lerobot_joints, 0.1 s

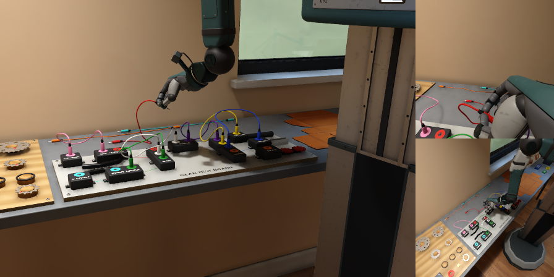R joints 75 71 113 -58 51, 228 -501 151, 56 -29 -78, -40 -91 5, 0, tips 17 37 105, 19 54 108, 6 44 63. Torso joints 897. Base. Camera 786 489 426, -57 -77 -31, -81 59 2
{"j1.pos": 75.4, "j2.pos": 71.3, "j3.pos": 112.9, "j4.pos": -58.2, "j5.pos": 51.1, "grip.pos": 0, "thumb_x.pos": 17.2, "thumb_y.pos": 37.0, "thumb_z.pos": 105.0, "index_x.pos": 18.8, "index_y.pos": 54.1, "index_z.pos": 107.5, "middle_x.pos": 6.4, "middle_y.pos": 44.3, "middle_z.pos": 63.1, "t1.pos": 897.0, "forward.pos": 0.0, "left.pos": 0.0, "turn_left.pos": 0.0}

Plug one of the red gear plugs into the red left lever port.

{"j1.pos": 74.8, "j2.pos": 71.8, "j3.pos": 112.6, "j4.pos": -58.4, "j5.pos": 51.5, "grip.pos": 0, "thumb_x.pos": 19.6, "thumb_y.pos": 53.6, "thumb_z.pos": 95.5, "index_x.pos": 23.1, "index_y.pos": 38.4, "index_z.pos": 95.5, "middle_x.pos": 6.4, "middle_y.pos": 44.3, "middle_z.pos": 63.1, "t1.pos": 897.1, "forward.pos": 0.0, "left.pos": 0.0, "turn_left.pos": 0.0}
